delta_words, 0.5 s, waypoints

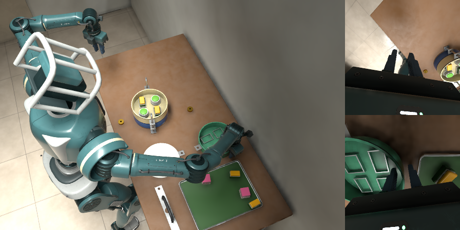R 247 1406 674, 0 100 0, 57 0 -83, 28. L -382 1208 1152, 0 100 -1, 89 -1 -46, 28. Base. Camera 1435, -1 85 53, 100 1 0

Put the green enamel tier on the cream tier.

R right 0 tipaway 0 close 28 L right 0
